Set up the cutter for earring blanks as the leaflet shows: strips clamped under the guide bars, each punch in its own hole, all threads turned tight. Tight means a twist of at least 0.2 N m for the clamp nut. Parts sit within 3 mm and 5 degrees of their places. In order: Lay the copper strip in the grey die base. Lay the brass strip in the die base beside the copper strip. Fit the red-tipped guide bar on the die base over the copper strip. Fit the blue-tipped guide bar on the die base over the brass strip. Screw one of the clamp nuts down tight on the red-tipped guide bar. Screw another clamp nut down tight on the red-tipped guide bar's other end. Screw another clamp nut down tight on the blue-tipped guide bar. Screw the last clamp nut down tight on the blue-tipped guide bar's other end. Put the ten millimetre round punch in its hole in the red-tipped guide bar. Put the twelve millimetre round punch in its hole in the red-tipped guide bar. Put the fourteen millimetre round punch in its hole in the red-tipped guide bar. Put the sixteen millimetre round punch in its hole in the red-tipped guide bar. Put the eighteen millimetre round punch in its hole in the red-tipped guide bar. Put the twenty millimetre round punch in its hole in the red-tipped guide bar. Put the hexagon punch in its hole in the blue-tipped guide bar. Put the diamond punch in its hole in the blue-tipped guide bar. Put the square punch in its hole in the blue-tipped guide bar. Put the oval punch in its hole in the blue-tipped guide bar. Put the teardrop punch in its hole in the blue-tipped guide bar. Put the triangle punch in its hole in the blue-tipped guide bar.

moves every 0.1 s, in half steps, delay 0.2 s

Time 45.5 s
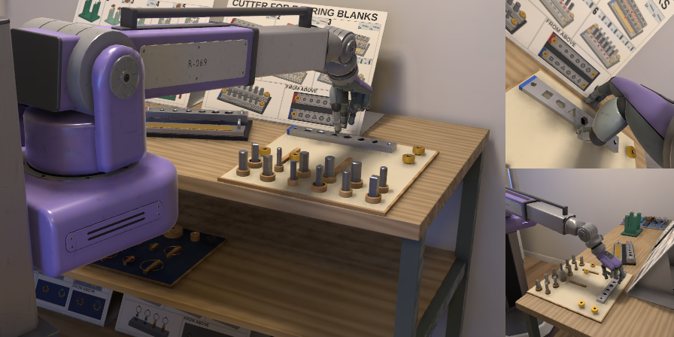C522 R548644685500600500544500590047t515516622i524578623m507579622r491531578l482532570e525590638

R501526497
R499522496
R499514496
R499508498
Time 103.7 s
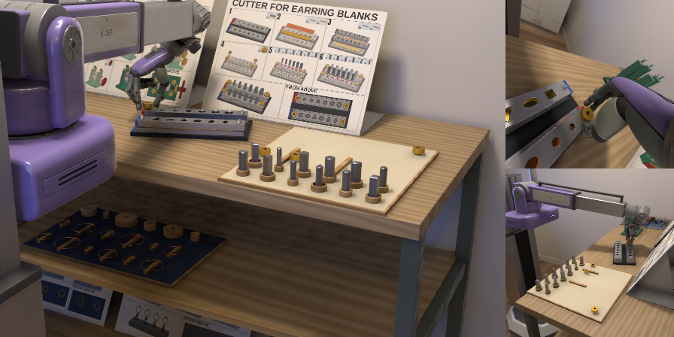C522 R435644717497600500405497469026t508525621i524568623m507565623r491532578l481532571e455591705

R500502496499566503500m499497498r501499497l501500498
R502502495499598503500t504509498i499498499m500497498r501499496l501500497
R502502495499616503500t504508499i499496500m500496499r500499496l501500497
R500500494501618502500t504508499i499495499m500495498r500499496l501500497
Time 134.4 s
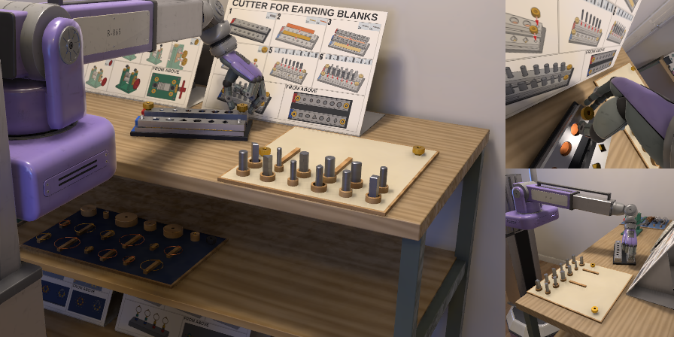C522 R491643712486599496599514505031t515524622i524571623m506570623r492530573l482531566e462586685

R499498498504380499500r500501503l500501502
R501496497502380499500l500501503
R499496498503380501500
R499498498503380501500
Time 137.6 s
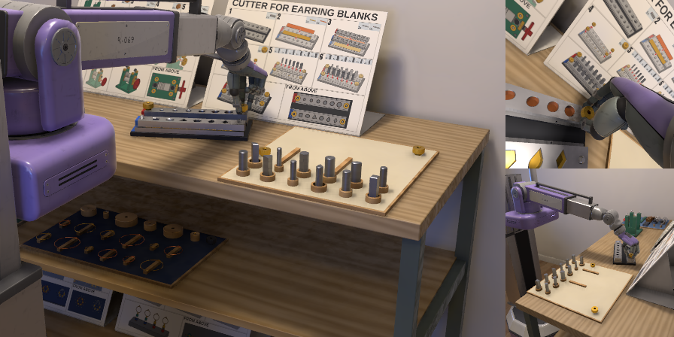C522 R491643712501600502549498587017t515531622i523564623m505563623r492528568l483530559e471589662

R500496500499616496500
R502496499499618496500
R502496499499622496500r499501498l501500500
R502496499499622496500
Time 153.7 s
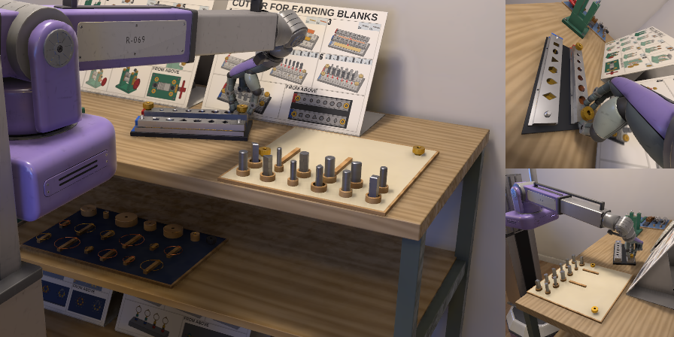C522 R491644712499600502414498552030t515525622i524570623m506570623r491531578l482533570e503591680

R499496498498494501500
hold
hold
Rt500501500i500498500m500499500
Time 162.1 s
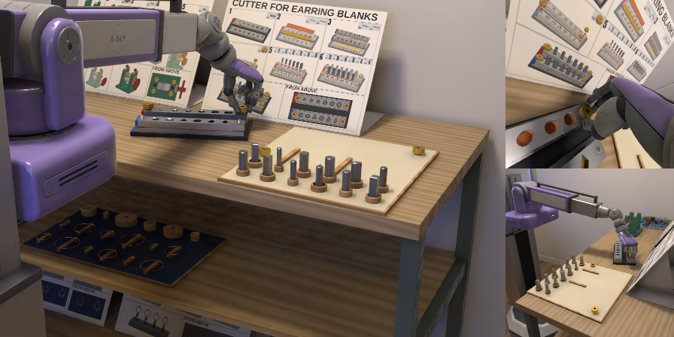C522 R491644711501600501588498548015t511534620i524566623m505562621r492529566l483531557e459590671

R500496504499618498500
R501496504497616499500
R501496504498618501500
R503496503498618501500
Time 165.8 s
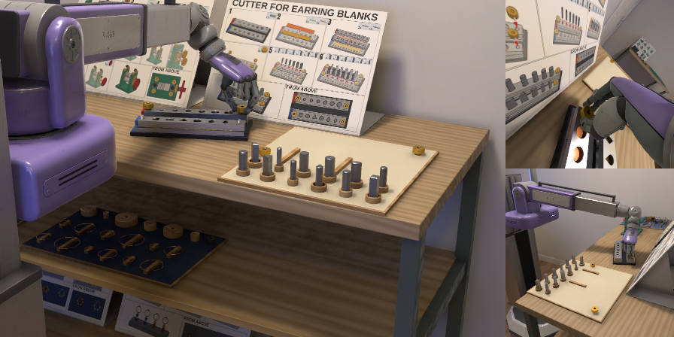C522 R491644712503600498594496466018t515531621i524565623m506564623r492530573l483531565e455591694

R499498498500552500500t503524490m499486494
R499498498500552500500
R501498497500552500500t503525489i498486496m499484493r500500497l501500500
R501498497500552500500t503526488
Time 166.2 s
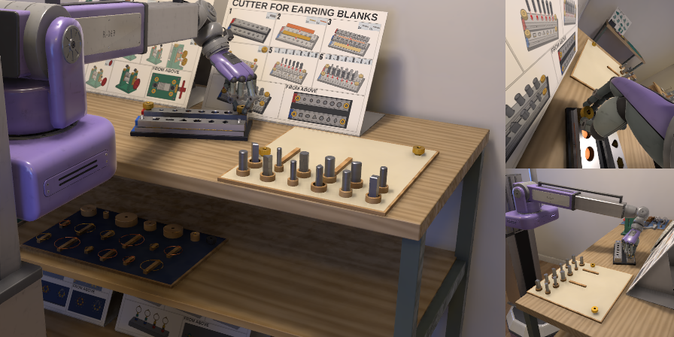C522 R491644712503600498576496435018t514532621i524565623m506564623r492529570l483531562e458591704

R501498497501552502500
R501498497501552502500t503528487i498485496m500483493l501500499
R501498497500544500500t503529486i497484495m500483492r499500497
R501498497500532500500
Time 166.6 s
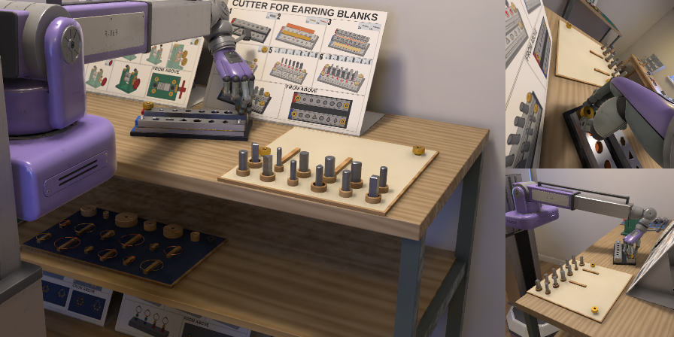C522 R491644712502600497547497412017t515532621i524564623m505564623r492529569l483531562e465591712

R499498496500518500500t504531484i497483494m500482491
hold
Rt504533483i497482494m501482491r500500497l501500499
Rt504534482m501482491
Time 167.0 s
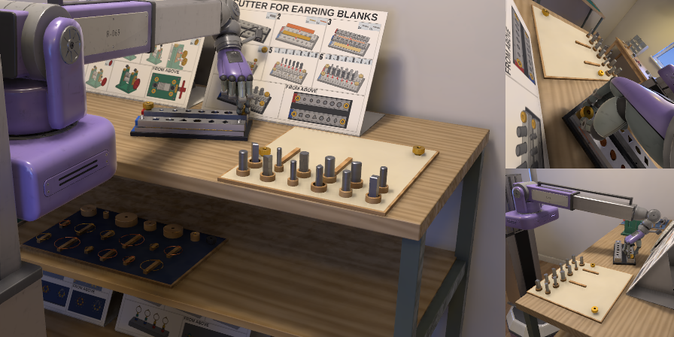C522 R491644712502600497529497404016t514532621i524564623m504563622r492529567l483530560e470591716

R500498496501500502500t504535481i496481494m501481491r500500497l501500499
R501498497t504536480i496480493r500500497l501500499
hold
Rt503528487i498485496m497485493
R502498499t501510497i499495499m497494498r499500500l500500501
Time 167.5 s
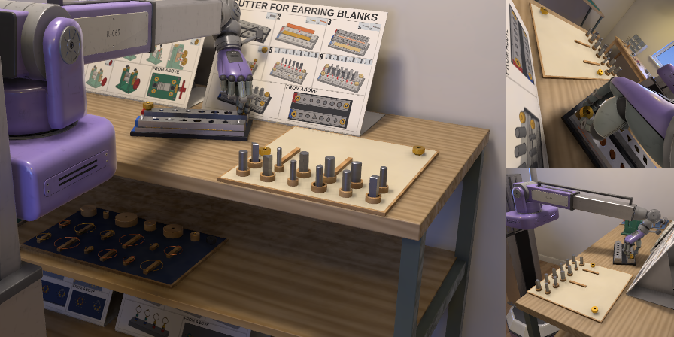C522 R491644712501600497528497404017t514532621i524564623m509564623r492529565l483530558e471591716

R502498499500496500500t501500500i500501500m499500500r500500501
R501498497500484500500t501499500
R499498498500466500500i500501500m500500499
R499498498500436500500t501500499i500501500m500500499
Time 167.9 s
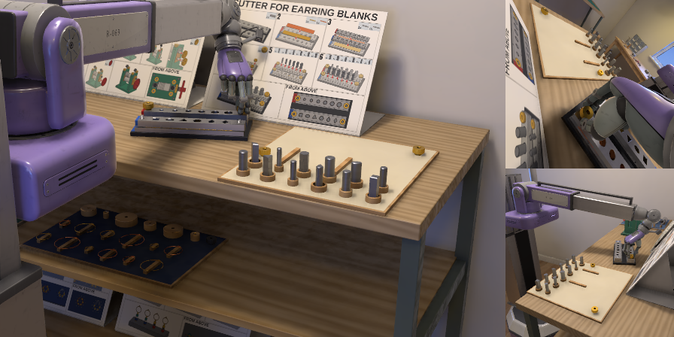C522 R491644712501600497529497404019t513531622i524565623m508565623r492529565l482530558e471591716

R499498498502408499500t501498499i500503500m500502499
R499498496502392499500t501493500i500506500m500504500r499500503l500500502
R499498496501394497500m499504500r499501505l501499505
R499496496501416497500t500496501i499503500r499501505l500501508
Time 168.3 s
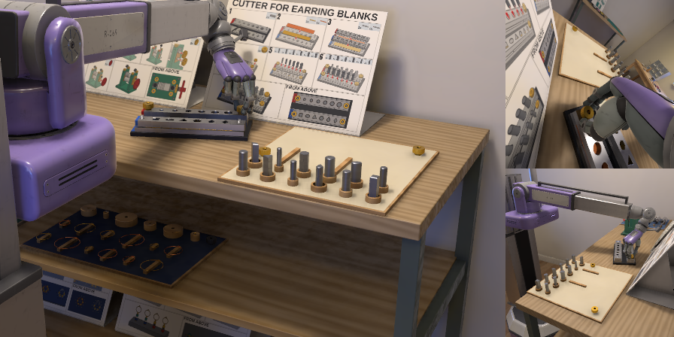C522 R491644713501600497565497424023t514529621i524567623m508567623r492529566l482530558e462591709

R499496496501446497500i499500500m499500500l500501505
R501498497502472499500i500498500r500501503l500501504
R501498497502490499500t500501500r500501503
Rr500501503l501501502
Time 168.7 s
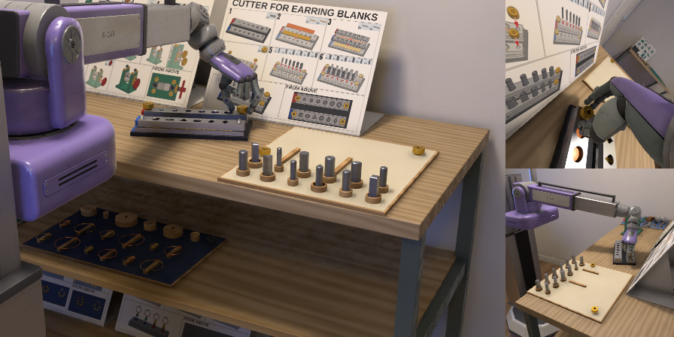C522 R491644712503600499596497473033t515524622i524572623m507571623r492530572l482530565e454591693

Ri500499500r500501503l500501502
Rt500501500r500501503l500501502
Rt500503500i500497500m500496500l500501504
R501498497500502500500t500506500i500494500m500495500
Rt500509500i500493500m500494500
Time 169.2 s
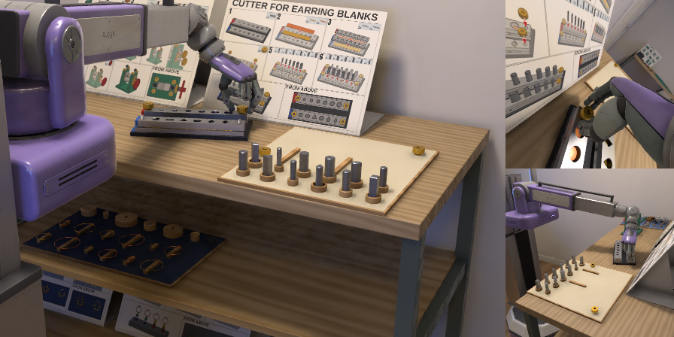C522 R491644712504600499597496477030t515524622i524570623m507570623r492531577l482531568e454591691

R501500497500502500500t500499500m500499500
R499500498500502500500t501505498i499498499m499496498r500499499
R500500500500504500500t502508497i499497499m499495498r500499498l501500499
R500500500500506500500t502511497i499495499m500494498r500499496l501500498
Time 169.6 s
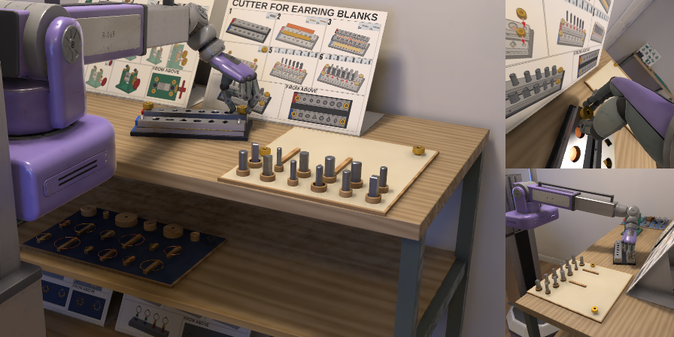C522 R491644712504600499597496476024t514527622i524565623m507567624r492532578l482532570e454591692

R499498498500508500500i499494499m500493498r500499496l501500497
R499498498500518500500t501509498i499494499m500493498r500499496l501500497
R499498498500534500500t501510497i499493498m499492497r500499497
R501498497500546500500t502511497r500499497
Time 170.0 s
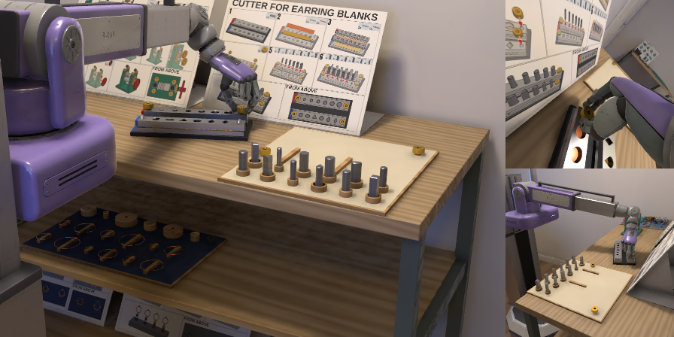C522 R491644712504600499596496472019t515531621i524565623m506565623r492531576l482532568e454591693

R501498497500552500500t502512496i499492498m500491497l501500499
R501498497500554500500t502513496m500491497r500500497
R499498498501554502500t502515495i498492498m500491497
R499498498501552502500
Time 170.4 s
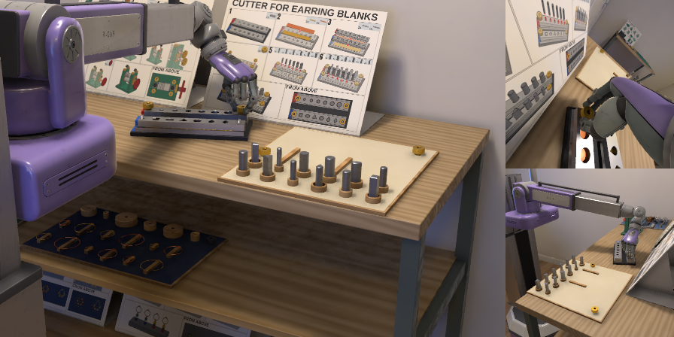C522 R491644712503600498584496447018t515531621i524564623m506565623r492530573l483531566e457591701

R499498498498552501500t502517494i498490498m499489496l501500499
R501498497498552501500
R501498497500552500500t502519492i498489497r500499498
R501498497501544502500t502520492i498488497m500488495r500499498
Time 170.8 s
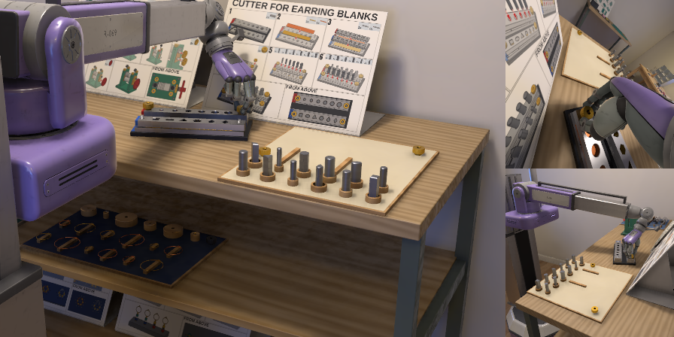C522 R491644712502600498559497419018t515531621i524564623m506564623r492530572l483531564e463591710

R499498498501532502500t503521492r499500497l501500499
R499498498499518503500t504523491i498488497m500487495
R499498496500508500500
R499498498500502500500t504525489i497486496m499486494r500500498l501500500
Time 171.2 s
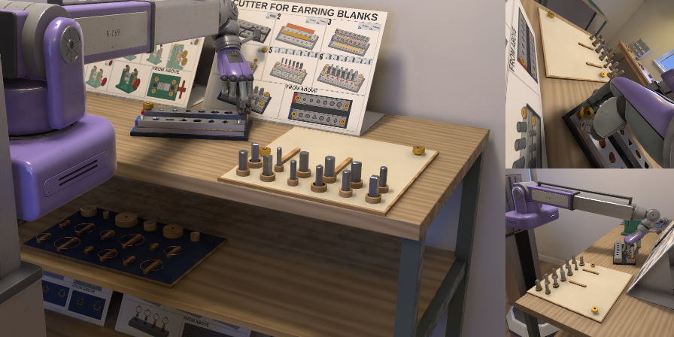C522 R491644712501600497532497405017t514531621i524564623m506564623r492530570l483531563e470591715

hold
Rt504527488i497485496m500485494r500500498l501500499
Rt503521492i498489497m500488495
Rt501507498i499496499m500496499r500500499l500500501
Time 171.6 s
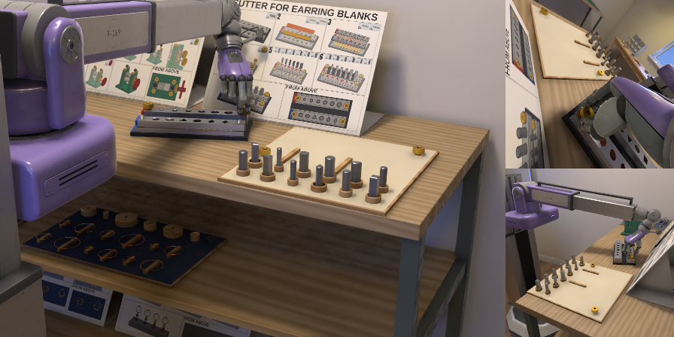C522 R491644712501600497528497404017t514531621i524564623m506564623r492530569l483531561e471591716

R499498498500496500500t500499500i500501500m499500500r500500501l500500501
R499498498500484500500m500501500
R499498498500466500500t500499500i500501500
R499500496502436499500m500501500
R499500498502408499500t500497500i500502500m500503500
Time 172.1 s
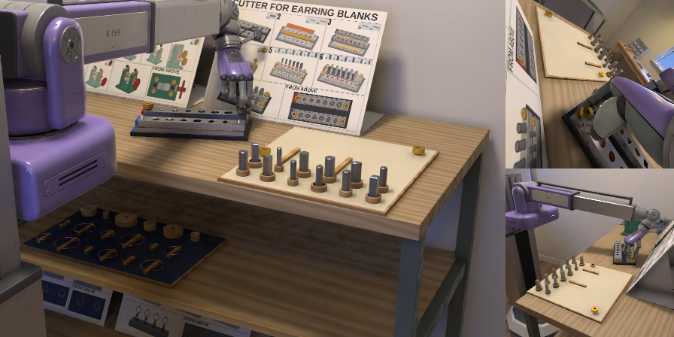C522 R491644712501600497535496406021t515529621i525566623m506566623r492530570l482531562e470591716

R499498498502392499500i500503499m500504499
R499498498500390500500t499496500
R499498496499416498500t499496500i500501500m500501500
R500498496501446497500t499496500
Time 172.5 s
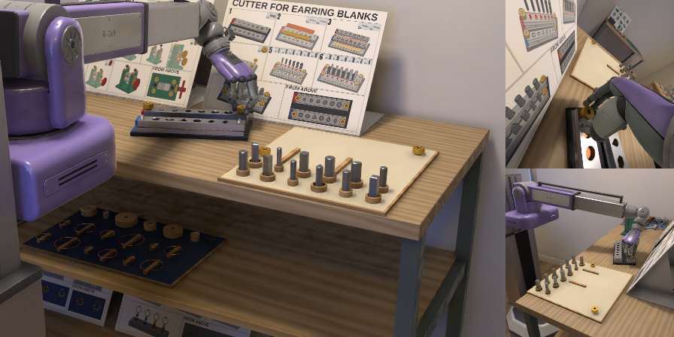C522 R491644713502600498584497445025t515528621i525568623m506569623r492530570l482531562e459591704

R501498497501472497500t499497500
R501498497502488499500
Rt500500501m500501500r500500503l500501502
Rt500501501i499501500r499500504l500500504
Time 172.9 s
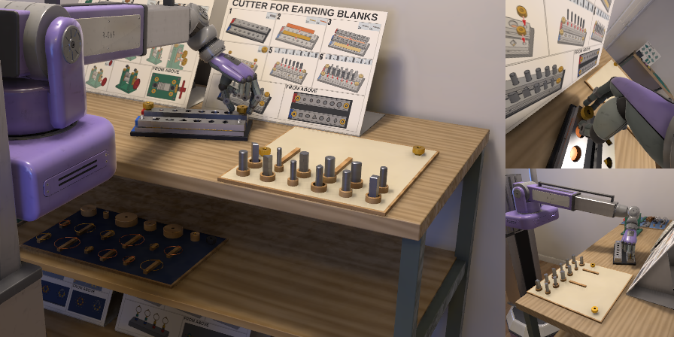C522 R491644712503600498597497476030t514524621i525569623m506569623r492530570l482531562e454591692

R501496497t501501501r499500505l500500505
Rr500501503l500501505
Rt501502500i500498500m501498500r500502504l500502505
Rt500505500i500495500m501494500
R501498497500502500500t500506500
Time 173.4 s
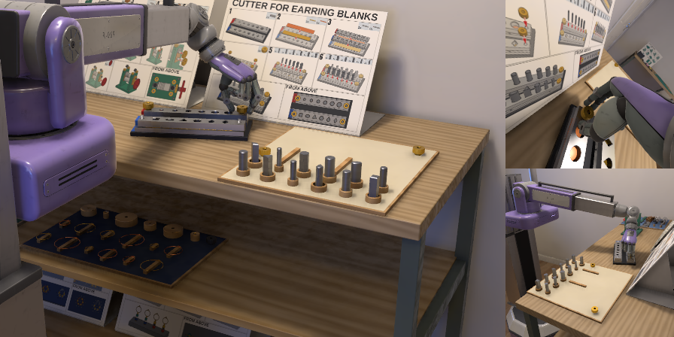C522 R491644712503600499597497477030t515525622i524570623m506570623r491530575l482531567e454591692

Ri500495500m500494500
R501498497500504500500t501506498i499497499m499497498
Rt502509497i499496499m499495498r500499498l501499499
R502500499500504500500t502512497i499494499m500493498r500499496l501499498
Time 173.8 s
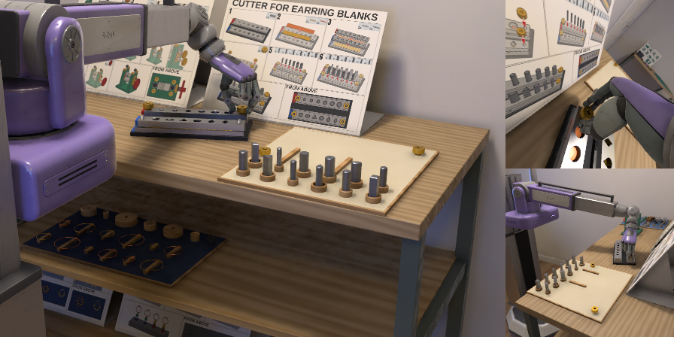C522 R491644712503600499597497476024t514527623i524566623m507566624r492532578l482533570e454591692

R501498497500506500500t501511497i499493499m500492498l501499497
R499498498500512500500t502511497i499493499r500499496l501500497
R499498498500526500500t502513496i499493498m499492497r500499496
R499498498502542499500t502514495i499492498
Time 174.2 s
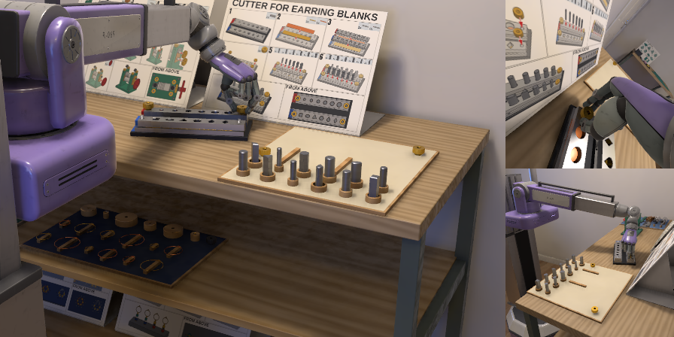C522 R491644712503600499596497473019t514530622i524564623m506565623r492531575l482532568e455591693

R501498497500550500500t503515495m500491496l501500499
R501498497500552500500t504516495i498491498m500490496r500500498
R501498497500552500500t505517494m500489496
R501498497500554500500
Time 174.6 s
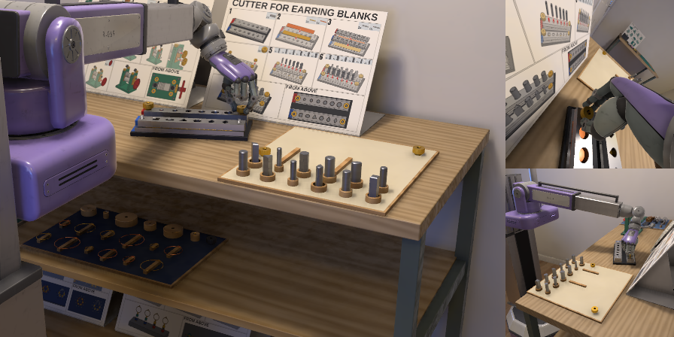C522 R491644712503600499587497450018t513531621i525564623m506565623r492530573l482532565e456591700

R499498498498552501500t508519493i498490498m499488495r500500498l501500499
R499498498498552501500t508520492
R501498497501552502500t508521492i497489497m499487495r500500497
R501498497501550502500t508522491i497488496m500487494
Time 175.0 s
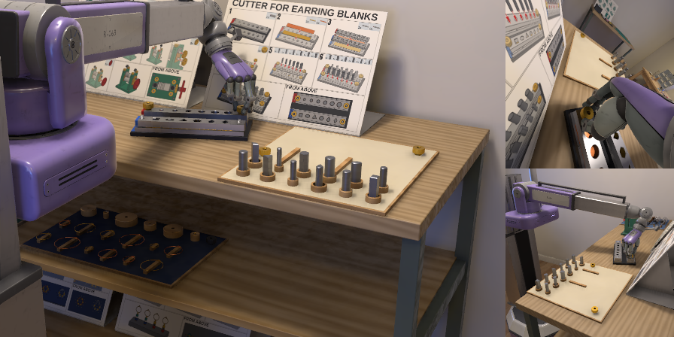C522 R491644712503600498563497422018t512531621i525563623m506565623r492530572l483531564e462591709

R501498497500540500500t509523490i497487496m500487494l501500499
R501498497500528500500t510525489i497486496r499499498
Rt511526489m499486494r499499497
hold
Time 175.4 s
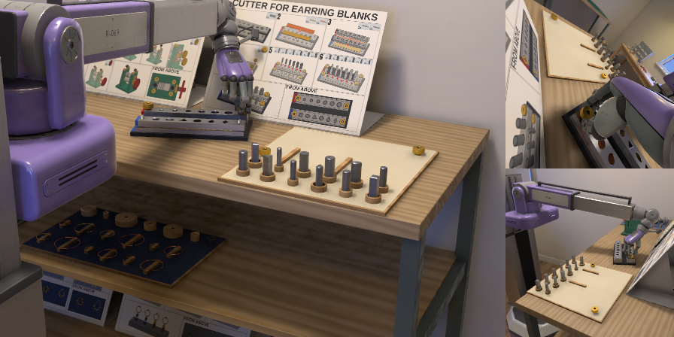C522 R491644712502600497534497406016t511532621i525563623m507564623r492530570l483531563e469591715

Rt512528487i496484495m499485493l501500499
R501498497500502500500
Rt513530486i496483495m499484493r500500497l501500499
Rt513531485m499483493l501500499
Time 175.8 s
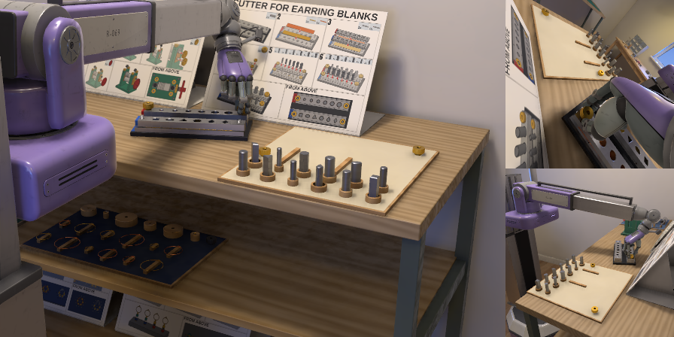C522 R491644712501600497529497404016t511532621i524563623m506564623r492529569l483531561e470591715

Rt507517494i498491498m499491497r500500499
R499498498500500500500t499500500i501500500m500501500r500500501l500500501
R499498498500494500500t500499500
R499498498500486500500i500501500
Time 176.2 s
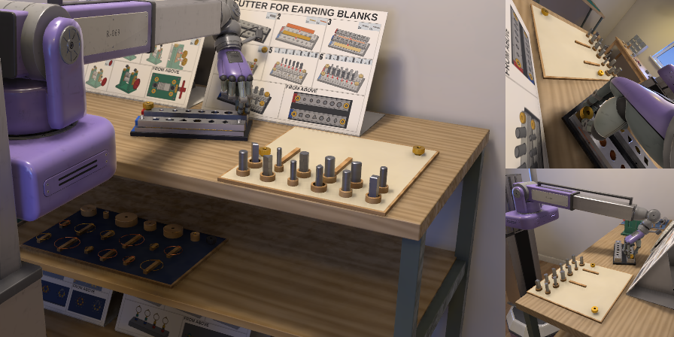C522 R491644712502600497529497404017t511531621i524564623m506563623r492529567l483531560e471591716

R499498498500468500500t501500500m500500499
R499498498500442500500t501499500i499501500m500501500
R499498498500422500500t501495500i500504500m500505500r500500501
R501498497500412500500t502494500i500506499m500506500r500500503l500500502
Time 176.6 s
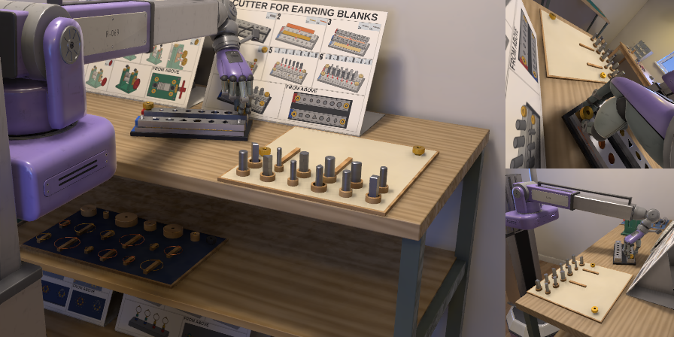C522 R491644712502600497539497408021t510530622i524566623m506565623r492529568l482531561e468591714

R499498498500424500500t504494500r500500505
R499498496502448499500t504495500i500501500m500501500r500500505l501500506
R499498498502472499500t503497500m500499500r499502506l500501508
Rt502498500l500502507
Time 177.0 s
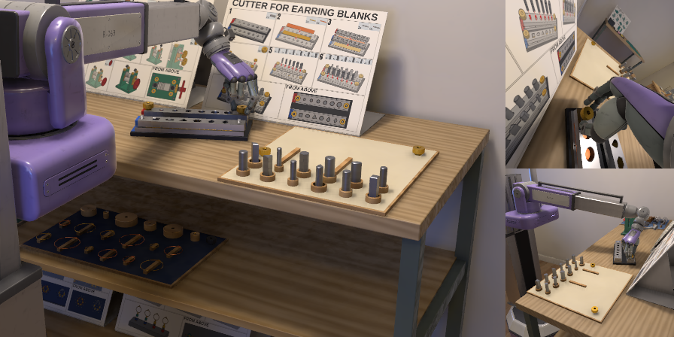C522 R491644712502600498581497442031t513525621i524571623m506571623r492529571l482531562e458591703

Rt500501501l500501503
Rt499502501r500501501l500501502
Rt499503501
Rt499502500i500498500m500499500
Rt499504500i500495500m500495500
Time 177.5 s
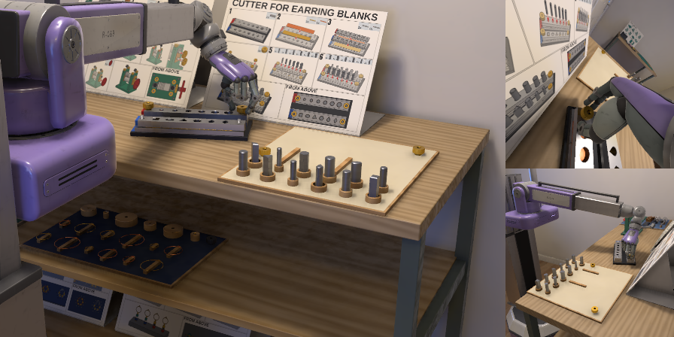C522 R491644713503600499588497452032t516523622i524570623m506570623r491531578l482532570e456591699

Rt499507500i500494500m500492500
R500500496500502500500t500506500i500494500m500495500
Rt500506500i499497500m500501500
R501500497500504500500t500505500i499500500
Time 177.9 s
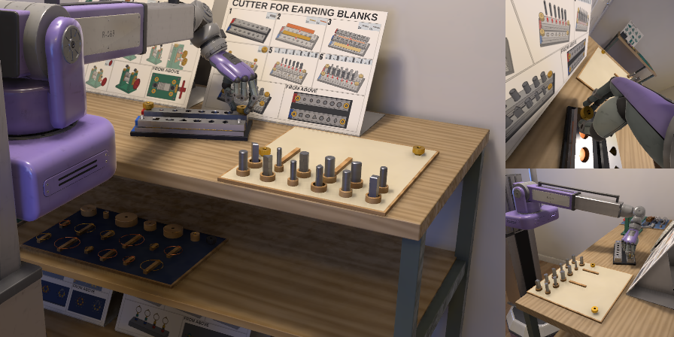C522 R491644712503600499588497452023t515528622i524566623m506566623r491532579l482532570e456591699

Rt502517494i498490498m499489496r500499498l501500499
R501500497500506500500t504533484i497480494m499480492r500499496l501499497
R501500497499510498500t507542473i496473490m499475488l501499496
R501500497500524500500t507540475i496475491m499478489r500499496l501499496
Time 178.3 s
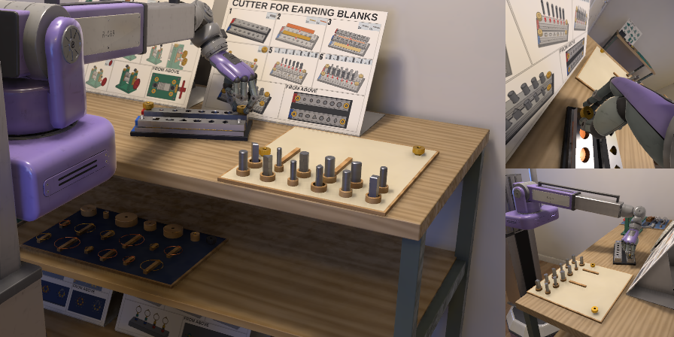C522 R491644712503600499587497450018t515531622i524564623m506565623r491531578l482532569e457591700

R501498497500538500500t507539477i496477492m500479490r500499496l502500496
R501498497500546500500t507537478m500480490r500499496l502500496
R502498499500548500500t508536480i495480493m497481491r500499496l501500496
R502498499500548500500t509533483i494484495m494481491r500499496l500499496
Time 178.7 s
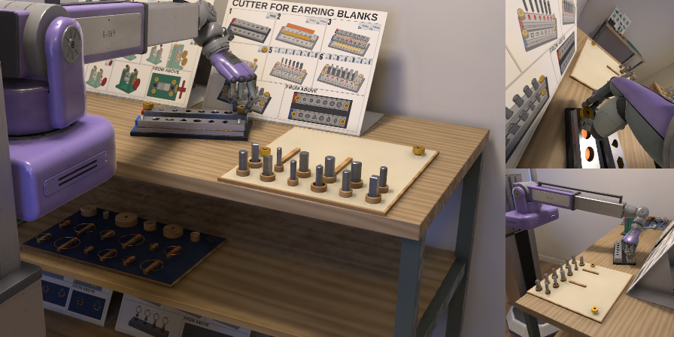C522 R491644712503600498576497435016t512532622i527562623m510564623r492530573l483531564e458591703

R501498497500548500500t511530486i494486496m494482493r500499496l500499497
R499498496500550500500t512528487i495487496m496483492r500499496l500500497
R499498496501548502500t514526488i496487496m499485493r500499496
R500498496499536503500t514521491i496489497m500489495r500500496
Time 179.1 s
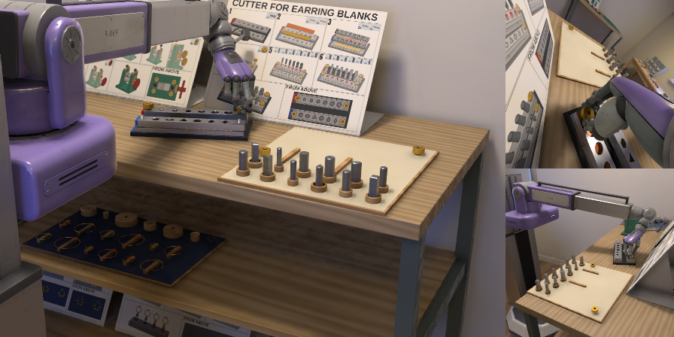C522 R491644712503600497550496413015t509532621i526561623m506564623r492529569l484530559e464591711

R501498497500522500500t514520492m501490496
R501498497500512500500t514524490i496485496m500489496r500500497
Rt515525489i496484495m500488495r500500497
hold
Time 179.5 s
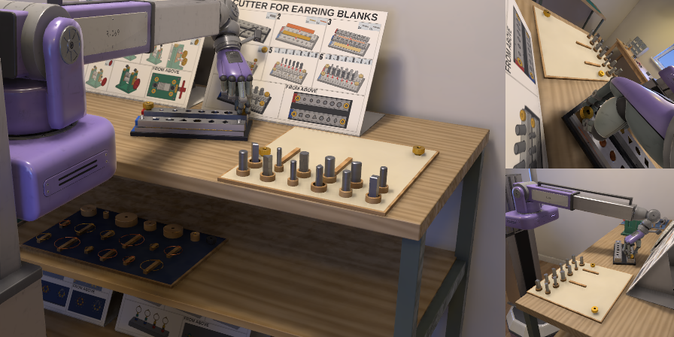C522 R491644712502600497530496405016t510532621i525564623m506563622r492528566l483531557e470591715

Rt515523490m499490496
Rt515524489r500501498
Rt508513496i498492498m500495498r500500499
Rt499500500i500499500m501501500r500500501l501500500
Rt500499500i500501500r500499500l501500500
R504498499m500501500l499500500
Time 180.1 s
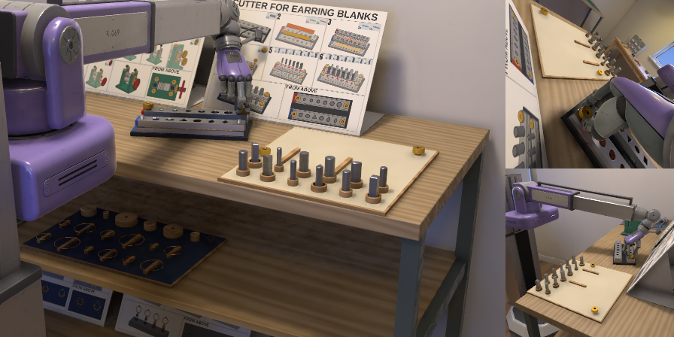C522 R491644712501600497529496404015t511532621i525564623m505562622r492529565l483531557e470591716

Rt501499500i500501500m500501500r500500499l499500500
Rm500501500
Rt502495500i500504500m500505500r500501501l501500501
Rt504492500i499507500m500509500r500500503l501500505
Rt505493501i499505500r499502507l500501509
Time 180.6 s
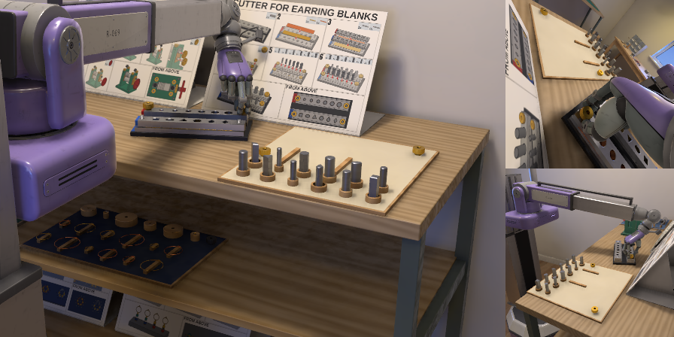C522 R491644712501600497528496404021t509529621i525566623m506565623r492528565l482531556e471591716

Rt503497500m500503500r499501506l499500507
Rt502500500i499500499r499501504
Rt501501500r500501503l500500505
Rm500499500r500501503
